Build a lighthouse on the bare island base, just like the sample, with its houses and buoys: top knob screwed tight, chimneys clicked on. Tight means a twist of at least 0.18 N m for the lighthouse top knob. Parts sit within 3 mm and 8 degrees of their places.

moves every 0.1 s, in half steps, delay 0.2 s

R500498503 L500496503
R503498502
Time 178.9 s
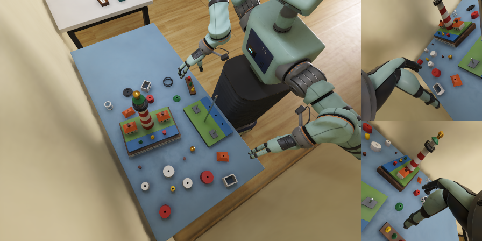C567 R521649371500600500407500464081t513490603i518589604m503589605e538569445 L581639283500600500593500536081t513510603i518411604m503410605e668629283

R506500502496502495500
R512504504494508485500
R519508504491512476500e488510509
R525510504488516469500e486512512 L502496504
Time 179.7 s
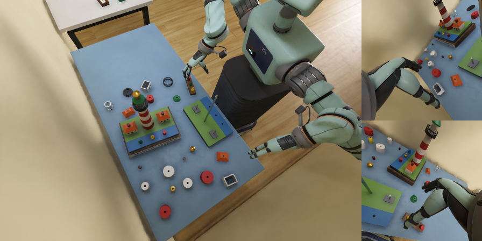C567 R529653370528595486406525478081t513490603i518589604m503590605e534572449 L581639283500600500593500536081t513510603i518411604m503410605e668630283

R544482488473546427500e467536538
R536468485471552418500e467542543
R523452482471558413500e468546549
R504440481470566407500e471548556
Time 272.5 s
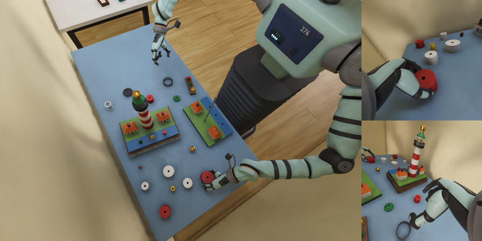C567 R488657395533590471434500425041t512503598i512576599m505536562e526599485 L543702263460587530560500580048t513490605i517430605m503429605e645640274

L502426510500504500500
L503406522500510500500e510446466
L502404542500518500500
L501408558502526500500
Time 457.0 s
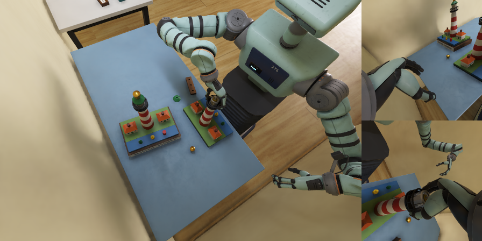C567 R543649334491599486577498436045t512511604i517569605m503568605e493629413 L602653264482590540592500540059t512496604i518424605m504425605e683662275

Rt500506500i500496500m501498500
R499496502t499500500i500499500m500499500
Rt500499500i500501500m500501500
Rt500499500i500502500m500502500
Rt500499500i500502500m500503500
Rt500498500i500503500m500503500
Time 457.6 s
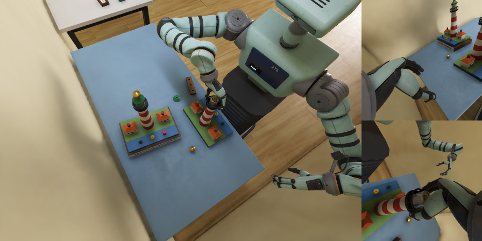C567 R542649334491599486577498436048t512509604i517570605m503568605e493629413 L602653264482590540592500540059t512496604i518424605m504425605e683662275

Rt501491500i500509500m500509500
Rt501488500i500512500m500511500
Ri500507500
R499496502t500495500
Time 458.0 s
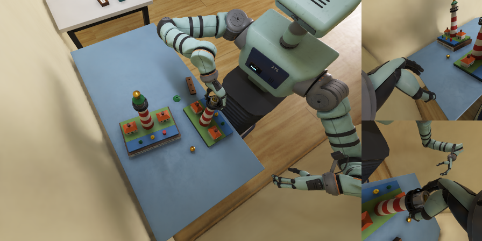C567 R542649334491599486577498436055t512506604i517575605m503573605e493629413 L602653264482590540592500540059t512496604i518424605m504425605e683662275

R491488492
R479480481i500499500
R463476477500502500500t500501500
R449476482500506500500
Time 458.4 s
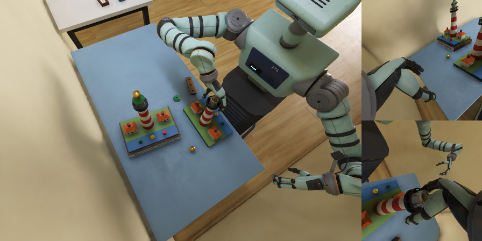C567 R541648333491599486577498436072t513497604i517582605m503581605e493629412 L602653264482590540592500540059t512496604i518424605m504425605e683662275

R438494506501510498500t500505501i500497501m500498500
R431514530505514496500t500502500i500498500
R431532547505518496500t500503500i500498500m500499500
R437546556505518496500t500506500i500496500m500498500
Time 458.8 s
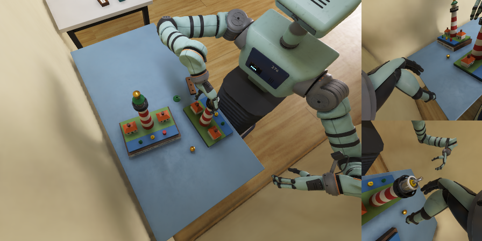C567 R531645329491599487574498433070t513498605i517581605m503581605e493627413 L602653263482590540592500540059t512496604i518424605m504425605e683662275

R451556561505516496500t500499500i501500500m500499500
R463564564505516496500t500503500i500497500m500497500
R470568564505516496500t500499500i500499500
R473568564506516495500t500502500m500499500
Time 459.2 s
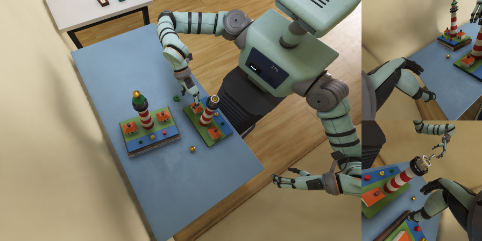C567 R517655341493599492564498424063t513503605i517577606m503579605e493632430 L602653264482590540592500540059t512496604i518424605m504425605e683662275

R473570564506514495500t500506500i500496500m500498500
R474570565505514496500t500499500i500501500m501500500
R477570565505514496500t500502500i500498500m500498500
R477570562505514496500t500499500m500498500
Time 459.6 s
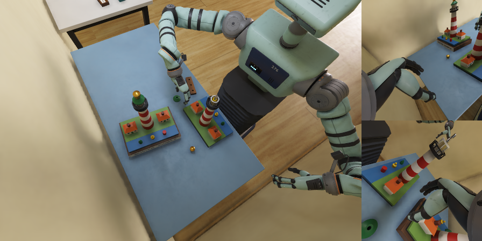C567 R509674357497600497554499416057t513505605i517574606m503577605e498636451 L602653264482590540592500540059t512496604i518424605m504425605e683662275

R481568552504512498500t500501500i500499500m500499500
R485562539502510497500t500506500i500496500m500498500
R492550522t500511500i500493500m500496500
R499534509t500512499i500493500m500496500
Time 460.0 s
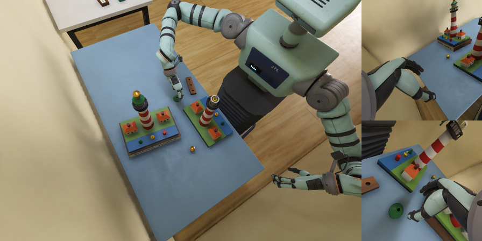C567 R505689369499600500545500411057t513505605i517574606m503575605e504639461 L602653264482590540592500540059t512496604i518424605m504425605e683662275

R501516503t500495500i500503500m500501500
Rt500491500m500502500
hold
hold
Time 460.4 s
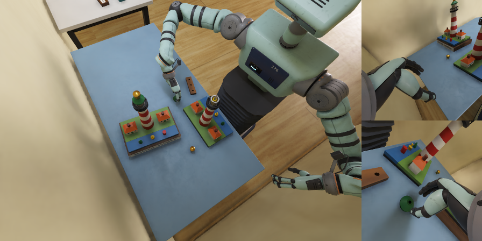C567 R504696371500600500544500410048t513511605i517570606m503573605e504641461 L602653264482590540592500540059t512496604i518424605m504425605e683662275

hold
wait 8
Rt500499500i500501500m500499500
Rt500496500i499505500m500489497
Rt500491500i497508500m501471483
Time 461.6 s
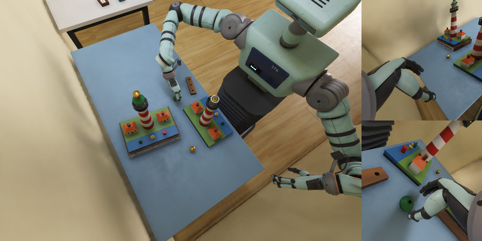C567 R504696371500600500544500410056t513505605i517573606m503574605e504641461 L602653264482590540592500540059t512496604i518424605m504425605e683662275

Rt500488499i496512499m501467468
Rt501490499m501476466
Rt500493498i498504499
Rt500496499i499503499
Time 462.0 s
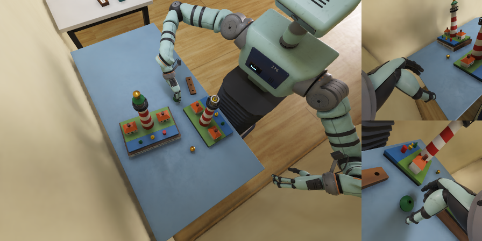C567 R504696371500600500544500410056t513495605i514585605m504542581e504641461 L602653264482590540592500540059t512496604i518424605m504425605e683662275

Rm501499495
Rm500500496
R503502499t500508501i500492500
R504512501t500511497i500489497
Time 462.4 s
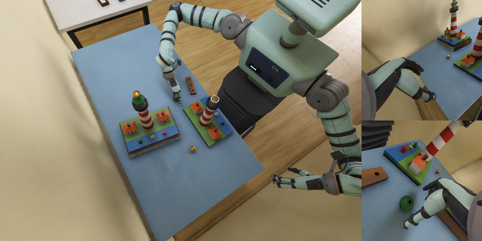C567 R504696371500600500544500410060t513489603i513589604m505536565e504641461 L602653264482590540592500540059t512496604i518424605m504425605e683662275

R506520502t500512494i500490495m500500499
R505524503t500506494i500495494
R505524503t500504494i500496494
R506524502t500503499i500498500
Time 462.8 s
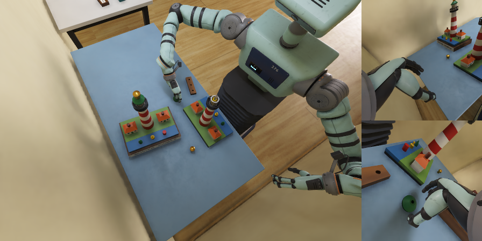C567 R505700371500600500544500410042t513502600i513576601m505536563e504643461 L602653264482590540592500540059t512496604i518424605m504425605e683662275

R504524501t500502497i500499498
R504522501t500502499i500499500
R503518502t500505499i500495499m500500498
R503510502t500502496i500497495m501500500
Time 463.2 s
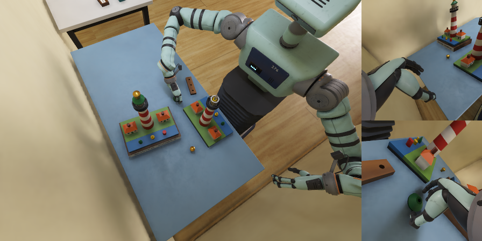C567 R505706371500600500544500410037t513505596i513573598m505536563e505647461 L602653264482590540592500540059t512496604i518424605m504425605e683662275

Rt500503495i500497494
Rt500503496i500497496m500500501
Rt500505498i500496499
Rt500505499i500496500
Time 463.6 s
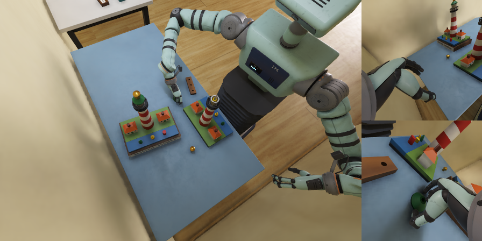C567 R506708371500600500544500410032t513508592i513569592m506536562e505648460 L602653264482590540592500540059t512496604i518424605m504425605e683662275

Ri500495500
Rt501505500i501495500
Ri501495500
Ri501495500
